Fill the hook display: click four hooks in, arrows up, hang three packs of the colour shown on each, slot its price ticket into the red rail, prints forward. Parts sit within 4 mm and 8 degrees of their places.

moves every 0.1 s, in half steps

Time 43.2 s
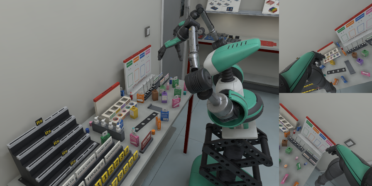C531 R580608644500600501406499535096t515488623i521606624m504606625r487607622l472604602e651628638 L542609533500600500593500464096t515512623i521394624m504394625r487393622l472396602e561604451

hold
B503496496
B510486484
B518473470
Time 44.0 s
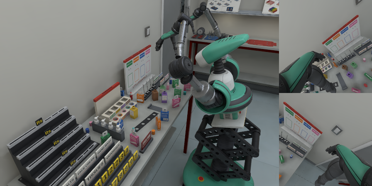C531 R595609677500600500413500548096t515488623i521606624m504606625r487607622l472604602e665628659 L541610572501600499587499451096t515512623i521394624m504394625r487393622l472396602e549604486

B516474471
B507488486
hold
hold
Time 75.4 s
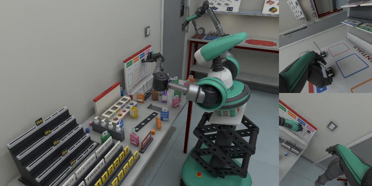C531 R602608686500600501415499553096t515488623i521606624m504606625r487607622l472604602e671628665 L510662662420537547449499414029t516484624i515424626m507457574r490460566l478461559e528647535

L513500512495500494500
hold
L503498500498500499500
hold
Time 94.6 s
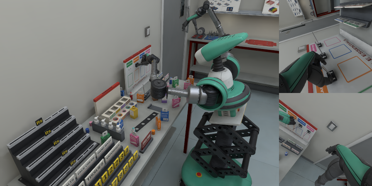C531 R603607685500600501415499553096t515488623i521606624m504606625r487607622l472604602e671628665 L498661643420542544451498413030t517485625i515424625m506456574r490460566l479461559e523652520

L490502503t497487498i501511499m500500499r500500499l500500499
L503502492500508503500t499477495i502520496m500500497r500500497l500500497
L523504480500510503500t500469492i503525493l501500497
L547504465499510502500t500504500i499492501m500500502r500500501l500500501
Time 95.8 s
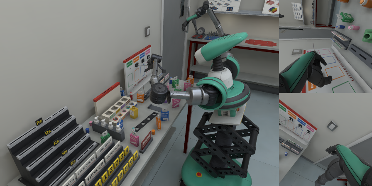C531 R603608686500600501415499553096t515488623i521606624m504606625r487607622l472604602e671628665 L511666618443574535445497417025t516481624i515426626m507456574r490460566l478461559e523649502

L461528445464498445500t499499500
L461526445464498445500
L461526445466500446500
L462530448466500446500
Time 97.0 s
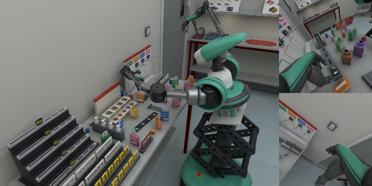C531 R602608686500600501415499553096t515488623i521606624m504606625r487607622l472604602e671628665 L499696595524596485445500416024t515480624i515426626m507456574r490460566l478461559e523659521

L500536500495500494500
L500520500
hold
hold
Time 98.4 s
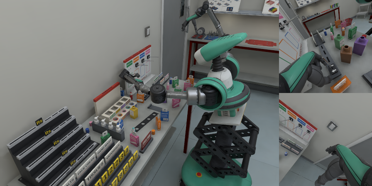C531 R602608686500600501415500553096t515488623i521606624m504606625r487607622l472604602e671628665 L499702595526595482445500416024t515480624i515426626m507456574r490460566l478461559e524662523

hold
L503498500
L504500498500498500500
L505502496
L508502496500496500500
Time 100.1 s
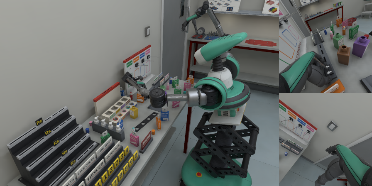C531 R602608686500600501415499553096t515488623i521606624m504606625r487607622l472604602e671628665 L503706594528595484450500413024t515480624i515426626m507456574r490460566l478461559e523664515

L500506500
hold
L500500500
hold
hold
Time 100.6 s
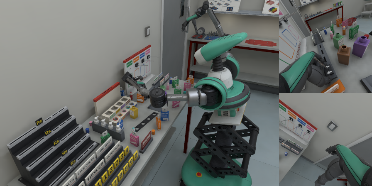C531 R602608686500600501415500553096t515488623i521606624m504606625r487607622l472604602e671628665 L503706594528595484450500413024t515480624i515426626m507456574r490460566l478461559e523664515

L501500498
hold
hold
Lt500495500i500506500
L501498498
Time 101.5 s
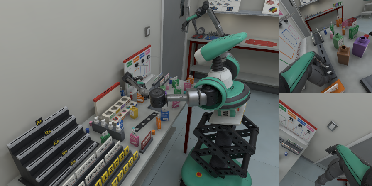C531 R602608686500600501415500553096t515488623i521606624m504606625r487607622l472604602e671628665 L503706593528595484450500413019t515477624i515431626m507456574r490460565l478461559e523664514

Lt501487497i501513496m500500497
Li501512497m500500497r500500497l501500497
Lm500500497r500500497
L500496500i502512497m500500497r500500497l500500498
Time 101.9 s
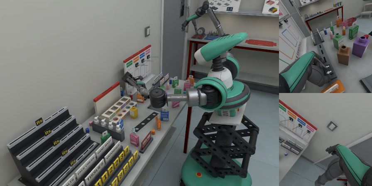C531 R602608686500600501415499553096t515488623i521606624m504606625r487607622l472604602e671628665 L503706593528595484450500413019t515477624i515431625m507456570r490460562l479461555e523664514

L500492500
L500482500m500500497r500500497l500500498
L500472500
L500458503504500508500m500500497l500499498
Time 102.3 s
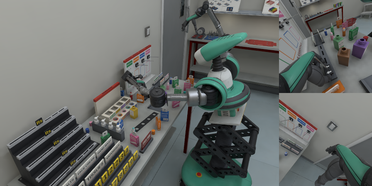C531 R602608686500600501415500553096t515488623i521606624m504606625r487607622l472604602e671628665 L503702594528595484450500413019t515477624i515431625m507456566r491460559l479461553e523663515

L499448504509500517500m500500497r499499498
L498440509518500529500
L498440513525500539500
L495444516529502547500m500499499r500498499l500499499e500474444
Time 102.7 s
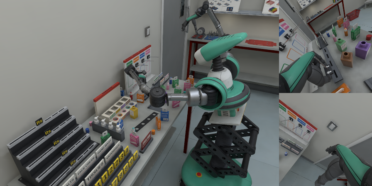C531 R602608686500600501415500553096t515488623i521606624m504606625r487607622l472604602e671628665 L502691596509599495450500413019t515477624i515431625m507456564r490459557l478460552e522659508

L493448520533502553500t501486497i502514497
L493452520533502555500l500499499
L494454521535500557500t501483496i502517496
L493454520536500555500t501485497i502515496r500499499
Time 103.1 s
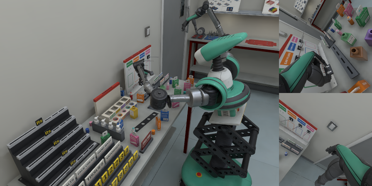C531 R602608686500600501415500553096t515488623i521606624m504606625r487607622l472604602e671628665 L499681601470594518449500414019t515477624i515431625m507455563r490458556l478458551e523656497

L493456520536502555500t501486497i502514496
L490458520533502555500t501483496i503517495e507498460
L491458521533500555500t501486497i502513497e508498463
L489460522534500554500t501487497i502512497e507504470
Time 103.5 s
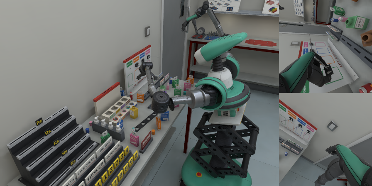C531 R602608686500600501415500553096t515488623i521606624m504606625r487607622l472604602e671628665 L496672605441572536448500414019t515477624i515432625m507455563r490457555l478458551e524655488

L487462523531502551500t501484496i502515496
L479468524527502543500t501486497i502514497
L471478528520500533500t501483496i502516496
L464488528513500520500t502480495i503519494
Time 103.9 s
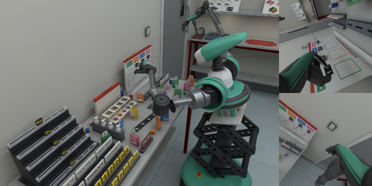C531 R602608685500600501415499553096t515488623i521606624m504606625r487607622l472604602e671628665 L491663612421537549447500415019t515477624i515431626m507455563r490457555l478458551e525658487

L463494525506500509500t502477494i504522493
L471496518t502479495i504520494
L482498511t501488497i501512497
hold
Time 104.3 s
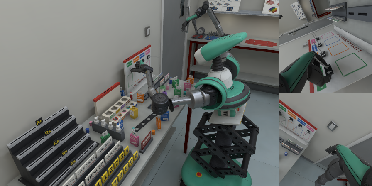C531 R602608686500600501415499553096t515488623i521606624m504606625r487607622l472604602e671628665 L485662616420533550447500415019t515477624i516432625m507455563r490457555l478458551e524659491

L499500502
Lt501487497
hold
hold
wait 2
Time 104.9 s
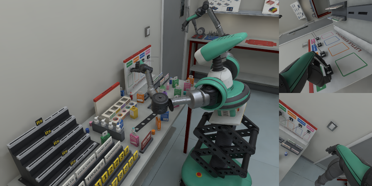C531 R602608686500600501415499553096t515488623i521606624m504606625r487607622l472604602e671628665 L485662616420533550447500415019t515478624i515432625m507455563r490457555l478458551e524659491

L498500499503498502500
L497500500506494505500
L498500503508494506500
L496498505508494506500
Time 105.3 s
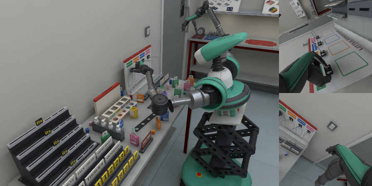C531 R602608686500600501415499553096t515488623i521606624m504606625r487607622l472604602e671628665 L484662616418529548450502414019t515478624i515432625m507455563r490457555l478458551e524661491

L494498505506496505500
L492500504
L492500504
L492498504
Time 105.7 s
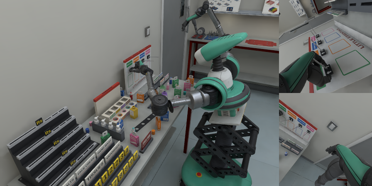C531 R603608685500600501415499553096t515488623i521606624m504606625r487607622l472604602e671628665 L483662617416526548451503413019t515478624i515432625m507455563r490457555l478458551e524662492

L491500506t501484496i502514496
L491500506t502480495i503517495
Lt501477494i503519494
L499502502t502473492i504522492
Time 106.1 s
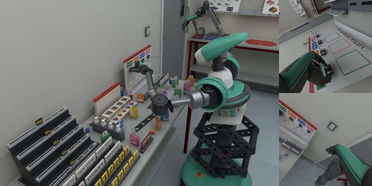C531 R603608685500600501415499553096t515488623i521606624m504606625r487607622l472604602e671628665 L483662617416526548451503413019t515478624i516433625m507455563r490457555l478458551e523662493

L497502500t502472492i504523492
hold
Li502524492
hold
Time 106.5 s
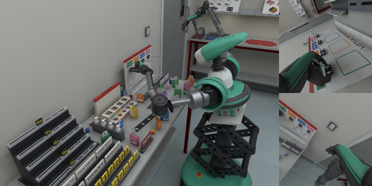C531 R603608685500600501415499553096t515488623i521606624m504606625r487607622l472604602e671628665 L483662617416526548451503413018t514477624i517433625m507455563r490457555l478458551e523662493

hold
Lt504471491i502525491
hold
L493500502
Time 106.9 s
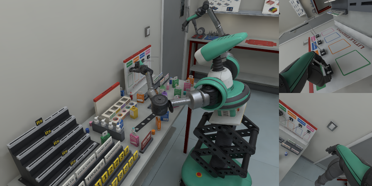C531 R603608686500600501415499553096t515488623i521606624m504606625r487607622l472604602e671628665 L483662618416526548451503413018t515477624i515432625m507455563r490457555l478458551e523662493

L493500502
L492502501
L493502502500498497500
L494502501
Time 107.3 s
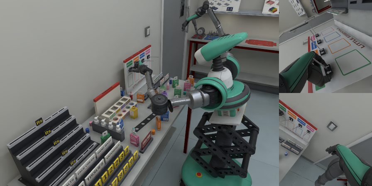C531 R603608686500600501415499553096t515488623i521606624m504606625r487607622l472604602e671628665 L481662618416527547452503412018t515477624i515432625m507455563r490457555l478458551e523662494

L496502499
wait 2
Lt502483496i503516496
Lt500497500i500503500
Lt500501500i500499500
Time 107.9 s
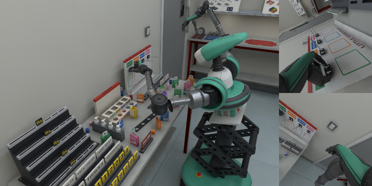C531 R603608686500600501415499553096t515488623i521606624m504606625r487607622l472604602e671628665 L481662618416527547452503412019t514477624i515431626m507455563r490457555l478458551e523662494

Lt500502500i500499500
Lt500502500i500499500
Lt500503500i500499500
Lt500505500i500495500m500501503r500502502l500501502
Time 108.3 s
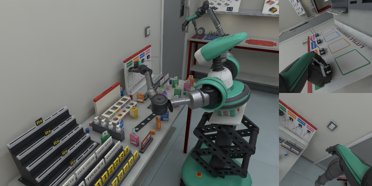C531 R603608686500600501415499553096t515488623i521606624m504606625r487607622l472604602e671628665 L481663618416527547452503412023t514479624i514428626m507455563r490457555l478458551e523662494

Lt501504500i501494500m500501507r500501503l500501503
Lm500502507r500502507l501503504
Li501495499m499500506l501501505
L502500501m499500505r500501503
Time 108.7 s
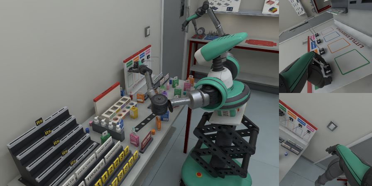C531 R602608686500600501415499553096t515488623i521606624m504606625r487607622l472604602e671628665 L481663618416527547452503412028t515483624i515423625m507457570r490459562l479461555e523662494

L508498496i500498500r500500502l500500503
L516498495498500499500i500501500r500500502
L523496500494500491500i499503501l500500502
L524494508491500486500r500500502
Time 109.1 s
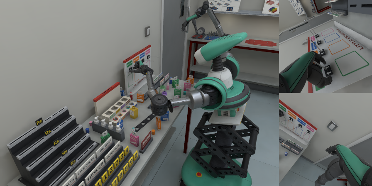C531 R602608686500600501415499553096t515488623i521606624m504606625r487607622l472604602e671628665 L484663618417530547452503412029t515483624i515422625m506457574r490460564l478461558e523662493

L519492515491500483500r500500502
L512496514491498486500
hold
L502498501
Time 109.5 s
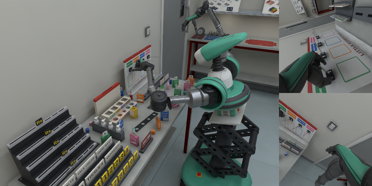C531 R602608686500600501415500553096t515488623i521606624m504606625r487607622l472604602e671628665 L486662620420540544453502412028t515483624i515423626m506457574r490460566l478460559e523659497

hold
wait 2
L499498502
L496498505501502498500
L495498506
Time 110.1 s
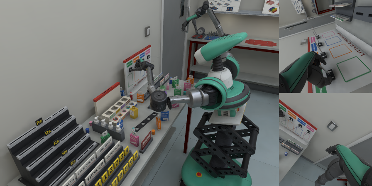C531 R602608686500600501415499553096t515488623i521606624m504606625r487607622l472604602e671628665 L486662620420540544453503412028t515483624i515423626m506457574r490460566l478460559e523659498

L492498507
L491498506t500499500
L488500506
L484504508
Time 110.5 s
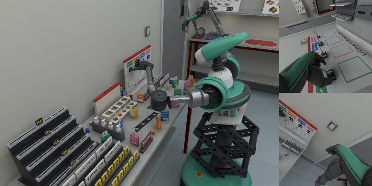C531 R603607685500600501415499553096t515488623i521606624m504606625r487607622l472604602e671628665 L485661621420540544453503412029t518484624i515423626m506457574r490460566l478460559e522658499

L480504510t496497500
L479506511
L476508512t493496500
L472510514
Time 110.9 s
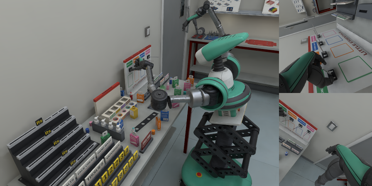C531 R604607685499600501415499553096t515488623i521606624m504606625r487607622l472604602e671628665 L485660622420540544454503411031t521486624i515423626m506457574r490460566l478460559e522658500

L468510516t490494500
L465512516t488493500
L462514517t486492500
L459516517t484491500
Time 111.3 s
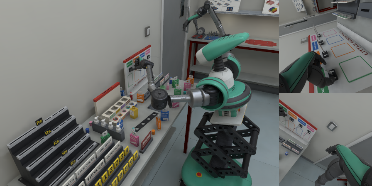C531 R604607684499600501415499553096t515488623i521606624m504606625r487607622l472604602e671628665 L485660622419541543455504411032t523487624i515423626m506457574r490460566l478460559e522658501

L491510506498500499500t482490499
Lt480488499
Lt481490498
Lt484488497
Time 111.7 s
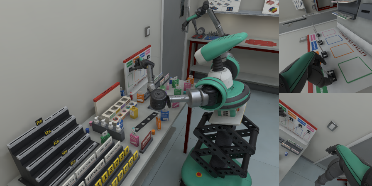C531 R603608685500600501415499553096t515488623i521606624m504606625r487607622l472604602e671628665 L485661622419543540457504410031t517486625i515423626m506457574r490460566l478460559e522658501

Lt484488497
hold
L483502509500506503500t484488497
L482502511t484487496
